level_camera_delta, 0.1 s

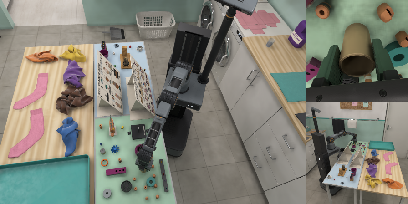R 37 1286 390, 0 100 -1, 92 0 -38, 44. Base. Camera 1347, 6 83 56, 100 -7 0

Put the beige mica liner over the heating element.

R499473500500500500492 B500500500
